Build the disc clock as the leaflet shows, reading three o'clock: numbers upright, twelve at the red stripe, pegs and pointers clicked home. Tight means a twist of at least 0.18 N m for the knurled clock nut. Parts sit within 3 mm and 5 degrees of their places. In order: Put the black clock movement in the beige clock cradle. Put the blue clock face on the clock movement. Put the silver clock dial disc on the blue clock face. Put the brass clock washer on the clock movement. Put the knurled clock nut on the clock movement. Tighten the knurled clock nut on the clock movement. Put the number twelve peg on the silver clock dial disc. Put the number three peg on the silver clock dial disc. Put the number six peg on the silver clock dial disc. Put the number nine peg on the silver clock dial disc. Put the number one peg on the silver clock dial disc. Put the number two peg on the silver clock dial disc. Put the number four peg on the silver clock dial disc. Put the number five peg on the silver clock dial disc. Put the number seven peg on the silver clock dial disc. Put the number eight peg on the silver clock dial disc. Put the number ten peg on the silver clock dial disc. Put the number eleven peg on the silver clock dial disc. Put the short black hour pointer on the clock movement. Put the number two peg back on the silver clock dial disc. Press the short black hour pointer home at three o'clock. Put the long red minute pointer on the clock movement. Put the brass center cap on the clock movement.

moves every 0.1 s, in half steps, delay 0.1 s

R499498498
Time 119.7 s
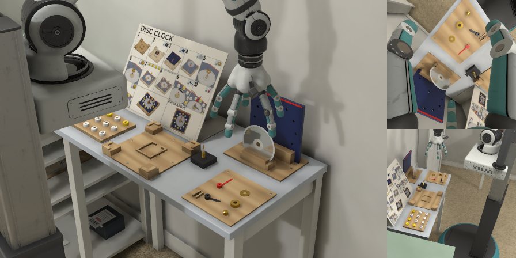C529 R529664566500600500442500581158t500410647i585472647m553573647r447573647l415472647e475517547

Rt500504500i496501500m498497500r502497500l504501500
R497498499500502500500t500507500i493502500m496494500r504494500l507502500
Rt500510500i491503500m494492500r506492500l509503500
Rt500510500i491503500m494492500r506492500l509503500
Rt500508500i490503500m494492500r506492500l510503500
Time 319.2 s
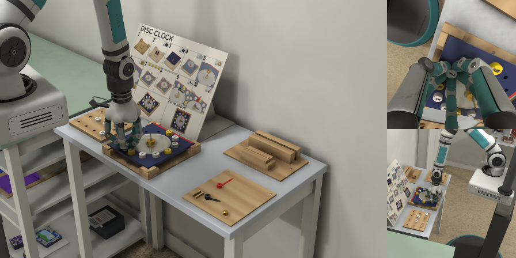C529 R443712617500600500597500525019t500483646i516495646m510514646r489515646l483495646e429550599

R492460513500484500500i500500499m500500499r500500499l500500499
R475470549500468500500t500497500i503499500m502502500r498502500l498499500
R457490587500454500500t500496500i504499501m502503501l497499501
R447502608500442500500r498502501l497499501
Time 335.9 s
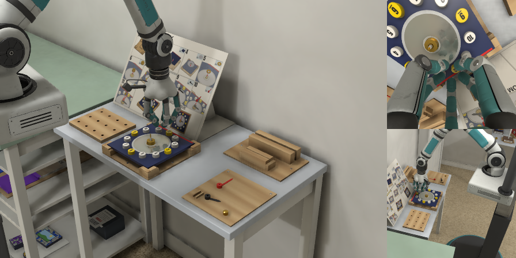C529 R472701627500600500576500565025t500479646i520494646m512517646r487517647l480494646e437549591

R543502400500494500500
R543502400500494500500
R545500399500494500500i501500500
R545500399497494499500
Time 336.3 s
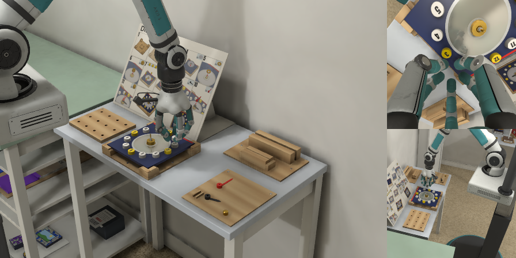C529 R482702606500600501574500568027t500479647i520493646m512518646r487518647l480494647e444548579

R543500400497496499500
R544500402499496498500
R546500401500496500500
R546502401500496500500
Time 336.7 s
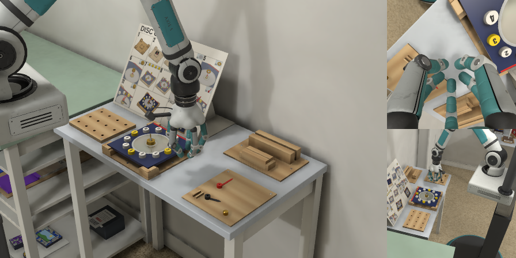C529 R492702584500600501571500570027t500478647i521493646m512518646r487518647l480494647e450548566

R544504402499496498500
R538520408
R534538422
R521548452498500501500
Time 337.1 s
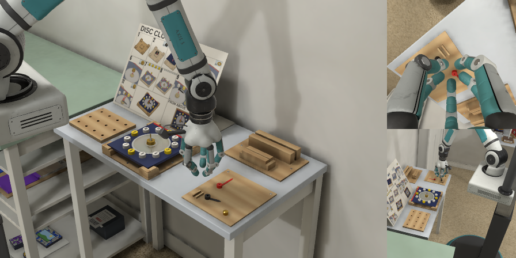C529 R501705564500600501570499572027t500478647i521493646m512518646r487518647l480494647e457553555

R508544480
R499526496
hold
hold
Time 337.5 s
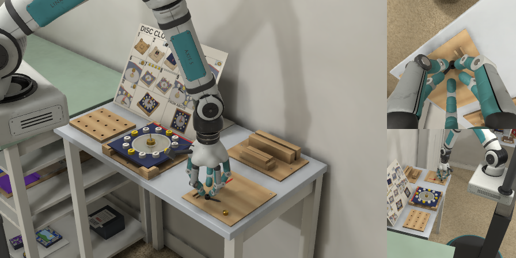C529 R503713560500600500569500572027t500478647i521493646m512518646r487518647l480494647e461558554

R498498501
hold
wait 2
R498500501
hold
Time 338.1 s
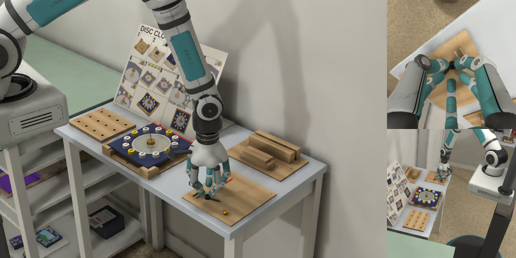C529 R503713560500600500569500572027t500478647i521493646m512518646r487518647l480494647e461558554

hold
hold
R498508501500498500500
R498516501
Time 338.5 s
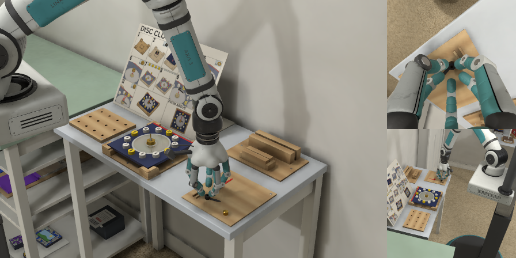C529 R503714560500600500569500572027t500478647i521493646m512518646r487518647l480494647e461559554

R498518501
R499512498
R504506494
R509500488
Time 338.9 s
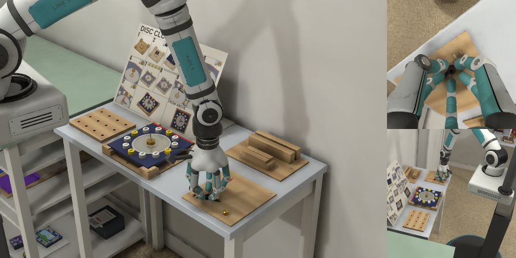C529 R504717560500600500569500573027t500478647i521493646m512518646r487518647l480494647e463561554

R512498485
R514498485
R514498485
R510500486
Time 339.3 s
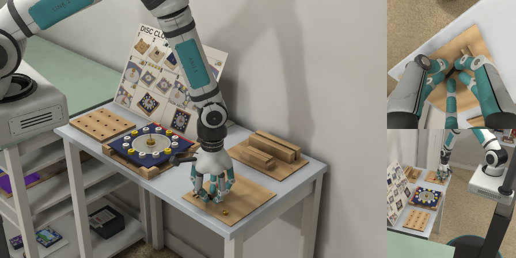C529 R507717557500600500569500573027t500478647i521493646m512518646r487518647l480494647e463562552

R506498492
hold
R493498505
R487500511
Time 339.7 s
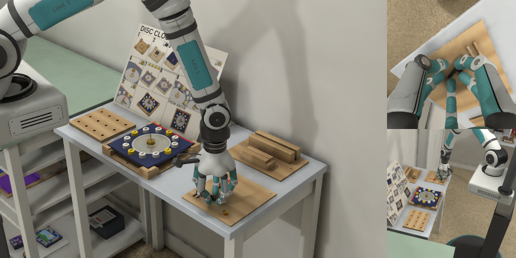C529 R507717556500600500569500573027t500478647i521493646m512518646r487518647l480494647e464563551

R489498510
R495498504
hold
hold
R498482501500498500500
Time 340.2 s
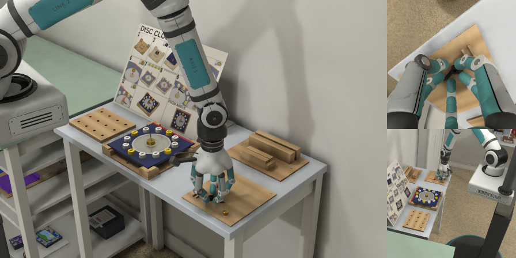C529 R506717557500600500569500573027t500478647i521493646m512518646r487518647l480494647e463562553

R497472503500496500500
R498492505
R498520505
R501526502
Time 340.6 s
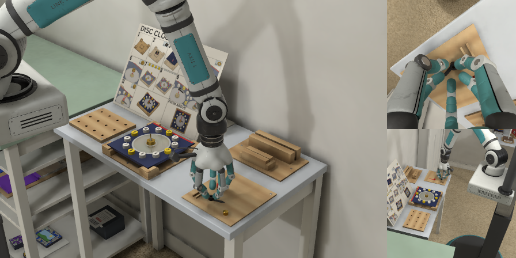C529 R506715558500600500568500574027t500478647i521493646m512518646r487518647l480494647e463561553

R502518499
R501508496
R502500495
R504500494
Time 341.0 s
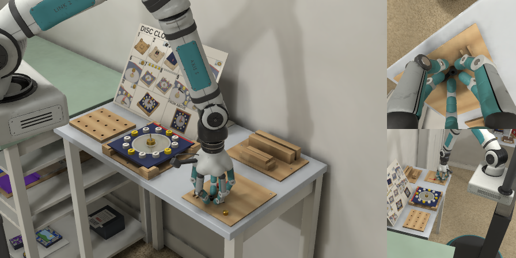C529 R506719558500600500568500574027t500479647i521493646m512518646r488518646l480494646e464564553

R504500494t500499500
R504500492l499499500
R504500492
Rl498499500
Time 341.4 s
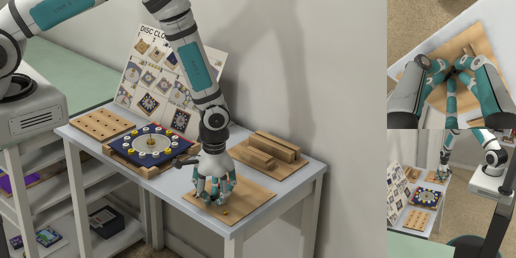C529 R507719557500600500567500574027t500478646i521493646m513518646r488517646l480493646e464564552

Rr498501500l499500500
R495500504
R490500508
hold
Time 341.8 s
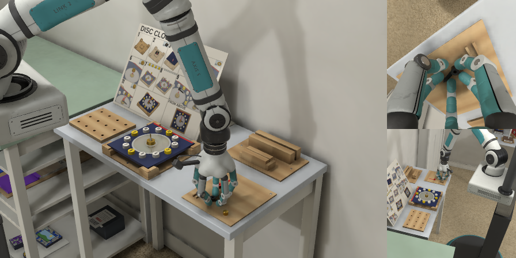C529 R507719557500600500568500574028t500478646i521493646m512517646r487518646l479493646e464564553

Rm501501501
Rr500500501
Rt500499501r501500501
hold
R496500501500496500500
R497500503500494500500
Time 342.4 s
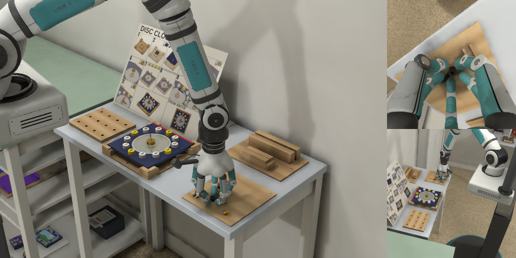C529 R507719558500600500567500574028t500478647i521493646m513518647r487517647l479493646e464564553

hold
R496502501
hold
Rt500500499r501501500
Rt500503500i499500501m499498500r502499500l501500501
Rt500506500i496501501m497495500r504496500l504501501
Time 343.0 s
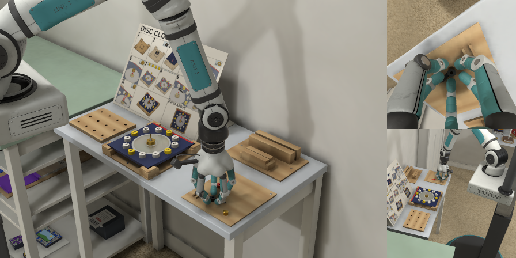C529 R507719558500600500566500575027t500478647i521493646m513517647r487517647l479493647e464564553

Rt500509500i492502500m495493500r506493500l508502500
Rt500506500m497495500r503495500l508503500
Rt500506500i494502500m496495500r503495500
Rt500501500i495502500m497496500r501499500l505502500
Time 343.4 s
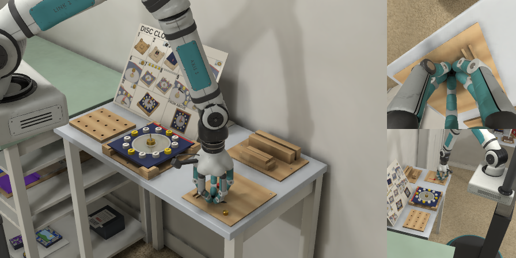C529 R507719558500600500566500575013t500486647i515495647m509512647r492512647l486495647e464563553

Rt500505497i494502496m495494496r505493496l506502496
Rt500510494i488504492m492489491r509488491l512504492
R497500499t500513492i484506488m490485488r512484487l517505488
R497480499500502500500m490486489r511485488
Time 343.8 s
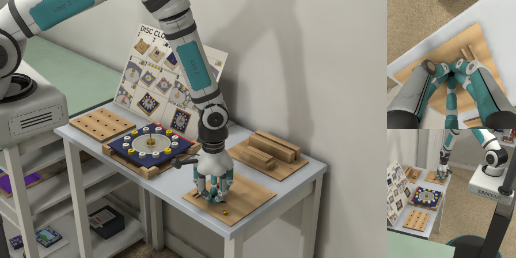C529 R507719558500600500566500575010t500487646i513496646m508510646r493511647l487495647e464563553

R496456501500504500500m490487490r510485489
R492426507500506500500i485505491l515506490
R481410519500510500500
R465426546500514500500
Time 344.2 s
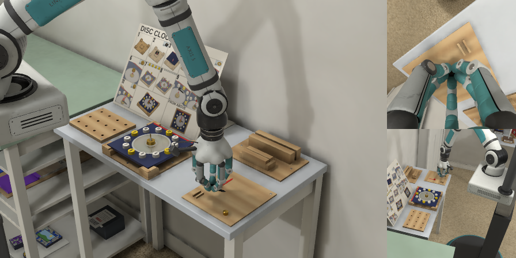C529 R505705560500600500569500572010t500487646i513496646m508510646r493511647l487495646e457552554

R447456572500514500500
R437480586500516500500
R436492590503516501500r509484489l515507490
R436498588503516501500
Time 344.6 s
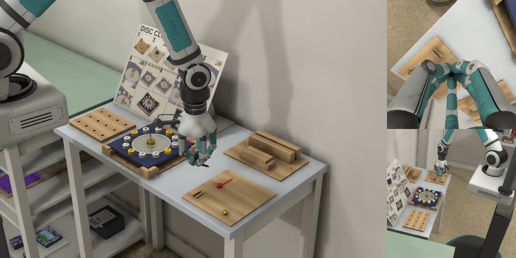C529 R492699578501600500577500563010t500487646i513496646m508510646r493511647l487495646e448545564

R436500588500518500500
R434500589500518500500
R434498589503516501500
R434498589503516501500
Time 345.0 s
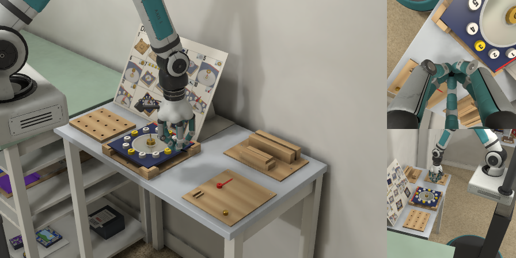C529 R478699598501600500585500553010t500487646i513496646m508510646r493511647l487495646e441543576

R436498588503514501500
R438498588502512499500
R440502583500510500500
R456514560501506502500r508483488
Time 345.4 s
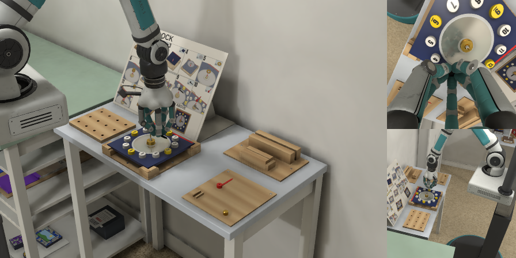C529 R464699617501600499589499545010t500487646i513496646m508510646r493511647l487495646e433544588

R475524532
R491518510
hold
R499498498
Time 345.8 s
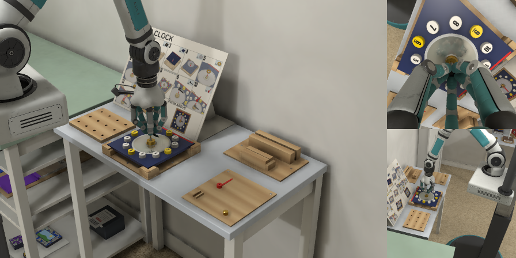C529 R461703622500600500590500544010t500487646i512496646m507510646r493511647l487495646e433547592

hold
Ri486504491l515508490
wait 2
R500498494
hold
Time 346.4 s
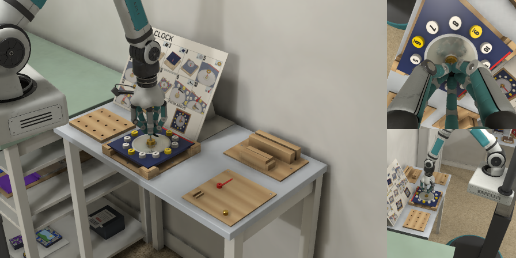C529 R461703622500600500590500544010t500487646i512496646m507510646r493511647l487495646e433547592

hold
hold
R500502500
R500504500
R499506498i487505492r507482488l514509490
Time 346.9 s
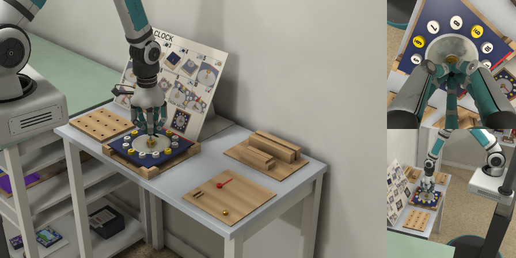C529 R461703622500600500590500544010t500487646i512496646m507510646r493511647l487495646e433547592

R499508498
R499512498
R501516497
R501516497
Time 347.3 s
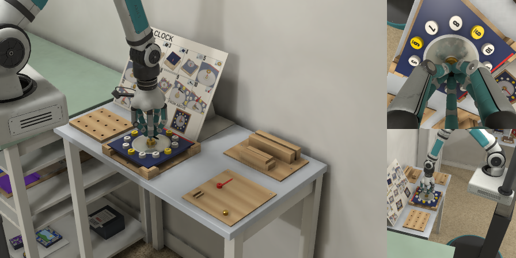C529 R461706622500600500590500544010t500487646i512496646m507510646r492511647l487495646e434549594

R499514498
R499508498
hold
hold
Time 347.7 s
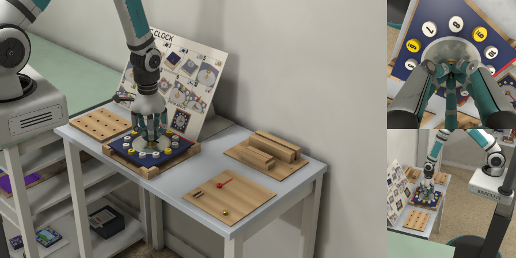C529 R461708622500600500590500544009t500487646i512496646m507510646r492510646l487496646e435551595

Rt500509495i490503495m493490493r507487492l511507493
R499498498500498500500t500503499i496501499m498496498r502495498l504502498
R499496498500496500500t500499500i501500500m500501500r500501500l499500500
R499494498500490500500
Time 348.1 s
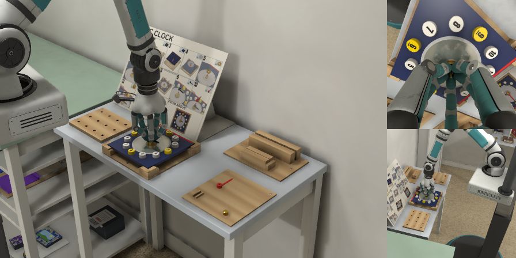C529 R461708622500600500589500545012t500486647i513495647m508511647r491511647l486495647e435551595

R499494496500454500500t500499499m500501499r500501499
R499494496500416500500i501500499m500500499r499500499l499500499
R499496498500398500500t500497500i503499500m502502500r498502500l497499500
R499498498500394500500t500494500i506498500m504505500r496505500l494498500
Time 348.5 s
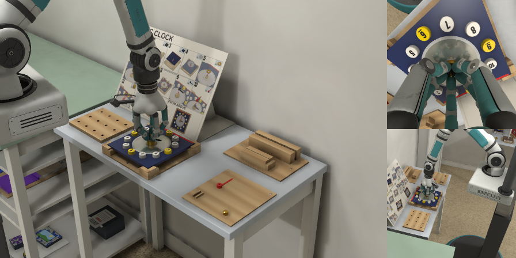C529 R461707622500600500554500584015t500484646i515495646m508512646r490512646l484495646e435550594

R499498498502392499500r497505500
R499498498502392499500l497499500
R501498496499394498500r500501500
R499498496499394498500
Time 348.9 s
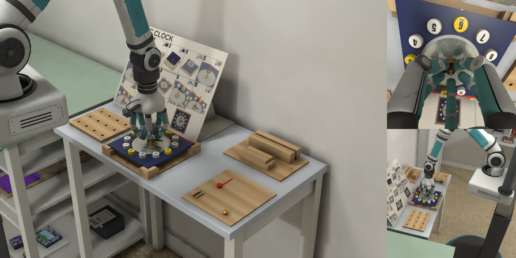C529 R461707622500600500477500597026t500479646i520494646m512517646r487517646l480494646e435550594

R499498498500394500500
R499498498500394500500
R499498498500394500500
R499498498500394500500
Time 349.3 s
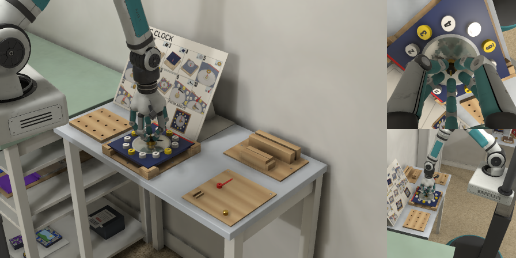C529 R461707622500600500414500551026t500479646i520494646m512517646r488517646l480494646e435550594

R499500498500416500500
R501506497500460500500
R501506497500490500500
hold
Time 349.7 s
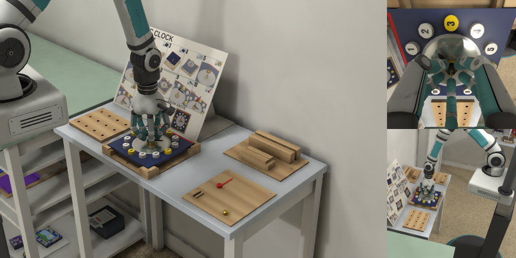C529 R461708622500600500401500516025t500479646i520494646m512517646r488517646l480494646e435551595

hold
R499496496
R499494496500494500500
R499494498500468500500
R499496498499438498500
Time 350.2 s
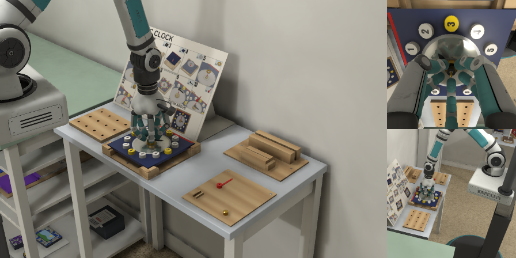C529 R461708622500600500401500511025t500479646i520494646m512517646r488517646l480494646e435550594

R499498498501424497500
R499500498500426500500
R499504498500454500500
R499506498500484500500
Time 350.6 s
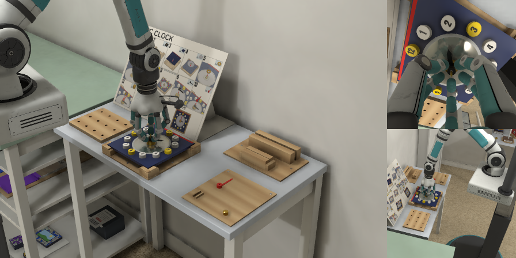C529 R461708622501600500408500460025t500479646i520494646m512517646r488517646l480494646e435551595

R499504496
hold
hold
hold
